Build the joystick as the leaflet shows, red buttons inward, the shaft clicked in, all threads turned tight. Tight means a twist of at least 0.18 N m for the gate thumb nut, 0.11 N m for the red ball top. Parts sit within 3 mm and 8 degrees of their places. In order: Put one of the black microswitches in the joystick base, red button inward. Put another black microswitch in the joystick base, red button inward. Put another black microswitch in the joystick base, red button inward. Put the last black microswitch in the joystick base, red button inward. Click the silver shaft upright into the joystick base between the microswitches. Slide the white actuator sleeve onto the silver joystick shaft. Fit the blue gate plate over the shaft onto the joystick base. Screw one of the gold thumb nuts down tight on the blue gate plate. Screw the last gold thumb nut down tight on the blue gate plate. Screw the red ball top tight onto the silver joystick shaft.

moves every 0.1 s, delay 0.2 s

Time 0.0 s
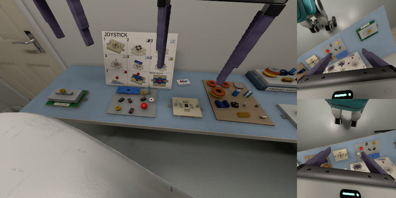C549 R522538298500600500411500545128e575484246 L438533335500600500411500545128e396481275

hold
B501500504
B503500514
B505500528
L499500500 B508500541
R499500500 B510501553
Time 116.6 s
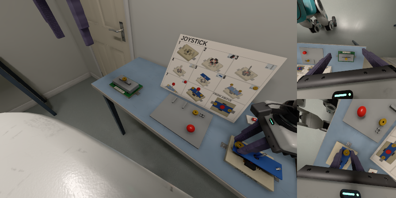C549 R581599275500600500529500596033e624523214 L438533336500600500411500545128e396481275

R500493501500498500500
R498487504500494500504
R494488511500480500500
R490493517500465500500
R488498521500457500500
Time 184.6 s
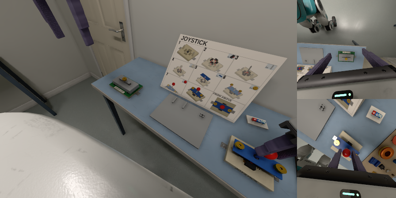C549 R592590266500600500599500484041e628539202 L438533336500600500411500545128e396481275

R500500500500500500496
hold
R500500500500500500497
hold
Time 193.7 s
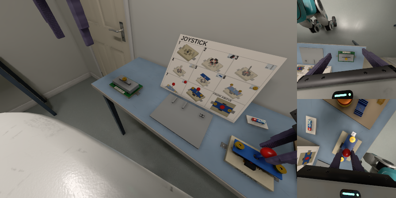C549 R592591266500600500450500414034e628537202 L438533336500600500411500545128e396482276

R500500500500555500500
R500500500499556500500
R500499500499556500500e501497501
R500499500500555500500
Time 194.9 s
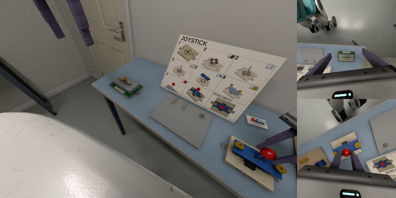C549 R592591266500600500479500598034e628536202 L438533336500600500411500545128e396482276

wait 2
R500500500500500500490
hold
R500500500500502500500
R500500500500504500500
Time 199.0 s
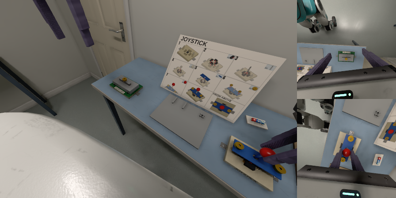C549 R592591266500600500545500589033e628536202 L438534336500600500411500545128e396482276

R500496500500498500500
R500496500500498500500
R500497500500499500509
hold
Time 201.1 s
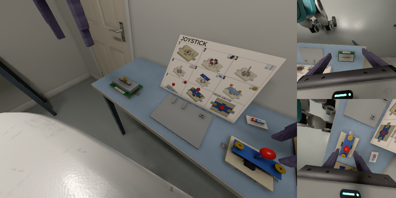C549 R592576266500600500544500590060e628530204 L438533336500600500411500545128e396482276

R500488500e499490500
hold
R500499500
hold
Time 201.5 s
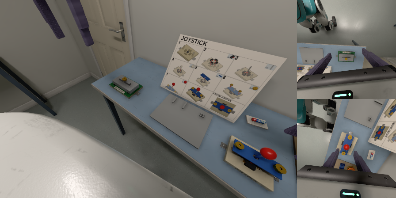C549 R592570266500600500543500590060e627526204 L438533336500600500411500545128e396482276

hold
hold
hold
hold
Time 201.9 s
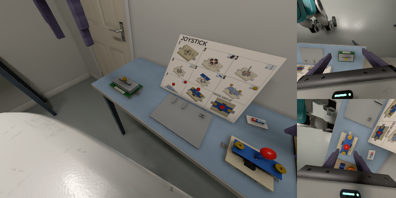C549 R592570266500600500543500590060e627526204 L438533336500600500411500545128e396482276

hold
hold
hold
hold
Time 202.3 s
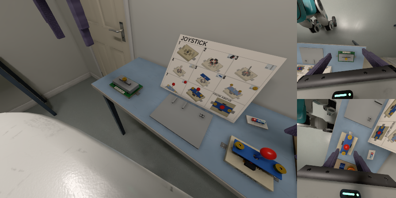C549 R592570266500600500543500590060e627526204 L438533336500600500411500545128e396482276

done
